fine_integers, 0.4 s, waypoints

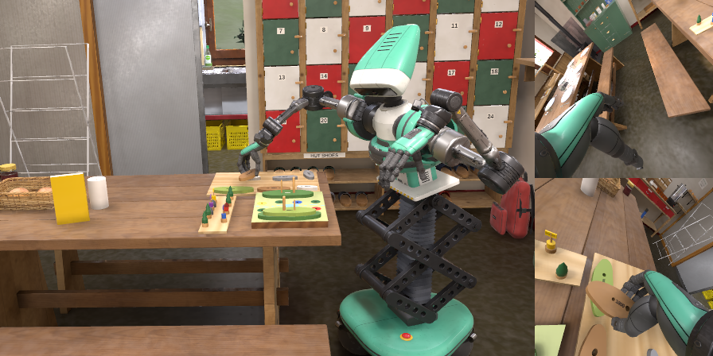R 540 -345 84, 0 0 -100, 73 -68 0, 44, tips 15 16 124, 21 76 126, 4 74 125, -13 73 122, -27 71 109. L 374 544 284, -1 0 -100, -100 0 1, 96, tips 15 12 123, 21 -106 124, 4 -106 125, -13 -107 122, -28 -104 102. Base. Camera 1088 1705 693, -28 -92 -29, -95 30 -3
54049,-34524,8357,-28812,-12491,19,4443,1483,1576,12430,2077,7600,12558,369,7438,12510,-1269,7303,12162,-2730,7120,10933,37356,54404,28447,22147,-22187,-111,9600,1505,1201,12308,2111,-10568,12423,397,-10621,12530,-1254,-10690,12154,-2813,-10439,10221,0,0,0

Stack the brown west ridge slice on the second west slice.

53325,-25564,9692,-25259,-18664,25,2960,1588,4030,11928,2031,5967,12238,468,6739,12410,-1240,6995,12091,-2724,7105,10932,37379,54395,28504,22149,-22190,-101,9600,1503,1201,12308,2111,-10568,12423,397,-10621,12529,-1254,-10690,12154,-2813,-10439,10221,3,2,0
